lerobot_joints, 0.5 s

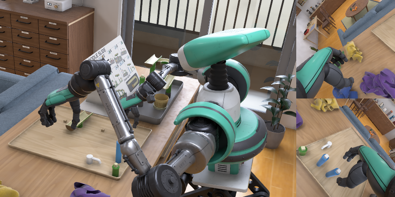R joints 87 41 -77 136 51 -88 72, 393 -16 145, 1 1 -100, 94 34 1, 58, tips 15 10 124, 24 83 125, 6 83 126, -10 40 66, -21 40 59. L joints 88 84 -35 111 88 -98 25, 432 388 370, 0 0 -100, -100 -1 0, 50, tips 15 -14 124, 21 -79 126, 4 -80 125, -12 -80 122, -27 -82 109. Torso joints 215. Base. Camera -63 1220 975, 25 -84 -47, -94 -33 9
{"right_j1.pos": 86.6, "right_j2.pos": 41.3, "right_j3.pos": -77.3, "right_j4.pos": 136.4, "right_j5.pos": 50.8, "right_j6.pos": -88.0, "right_j7.pos": 71.8, "right_grip.pos": 61, "right_thumb_x.pos": 15.3, "right_thumb_y.pos": 9.7, "right_thumb_z.pos": 124.3, "right_index_x.pos": 24.0, "right_index_y.pos": 83.0, "right_index_z.pos": 125.5, "right_middle_x.pos": 6.3, "right_middle_y.pos": 83.0, "right_middle_z.pos": 125.8, "right_ring_x.pos": -9.6, "right_ring_y.pos": 40.3, "right_ring_z.pos": 66.0, "right_little_x.pos": -21.4, "right_little_y.pos": 39.6, "right_little_z.pos": 59.3, "left_j1.pos": 87.9, "left_j2.pos": 84.1, "left_j3.pos": -35.4, "left_j4.pos": 110.7, "left_j5.pos": 88.0, "left_j6.pos": -97.6, "left_j7.pos": 24.8, "left_grip.pos": 52, "left_thumb_x.pos": 15.3, "left_thumb_y.pos": -14.1, "left_thumb_z.pos": 124.3, "left_index_x.pos": 20.9, "left_index_y.pos": -79.2, "left_index_z.pos": 125.6, "left_middle_x.pos": 4.1, "left_middle_y.pos": -79.6, "left_middle_z.pos": 125.1, "left_ring_x.pos": -12.4, "left_ring_y.pos": -80.3, "left_ring_z.pos": 121.6, "left_little_x.pos": -27.5, "left_little_y.pos": -82.0, "left_little_z.pos": 109.3, "t1.pos": 215.0, "forward.pos": 0.0, "left.pos": 0.0, "turn_left.pos": 0.0}

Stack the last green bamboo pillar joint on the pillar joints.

{"right_j1.pos": 86.1, "right_j2.pos": 15.4, "right_j3.pos": -84.7, "right_j4.pos": 121.5, "right_j5.pos": 43.3, "right_j6.pos": -90.5, "right_j7.pos": 77.8, "right_grip.pos": 61, "right_thumb_x.pos": 15.4, "right_thumb_y.pos": 9.3, "right_thumb_z.pos": 124.3, "right_index_x.pos": 24.0, "right_index_y.pos": 82.8, "right_index_z.pos": 125.4, "right_middle_x.pos": 6.3, "right_middle_y.pos": 83.1, "right_middle_z.pos": 125.8, "right_ring_x.pos": -9.6, "right_ring_y.pos": 40.4, "right_ring_z.pos": 66.1, "right_little_x.pos": -21.5, "right_little_y.pos": 39.7, "right_little_z.pos": 59.2, "left_j1.pos": 87.9, "left_j2.pos": 84.1, "left_j3.pos": -35.3, "left_j4.pos": 110.7, "left_j5.pos": 88.1, "left_j6.pos": -97.5, "left_j7.pos": 24.8, "left_grip.pos": 53, "left_thumb_x.pos": 15.2, "left_thumb_y.pos": -13.3, "left_thumb_z.pos": 124.4, "left_index_x.pos": 20.9, "left_index_y.pos": -79.1, "left_index_z.pos": 125.6, "left_middle_x.pos": 4.1, "left_middle_y.pos": -79.7, "left_middle_z.pos": 125.3, "left_ring_x.pos": -12.4, "left_ring_y.pos": -80.4, "left_ring_z.pos": 121.6, "left_little_x.pos": -27.5, "left_little_y.pos": -82.0, "left_little_z.pos": 109.3, "t1.pos": 214.9, "forward.pos": 0.0, "left.pos": -0.1, "turn_left.pos": 0.0}
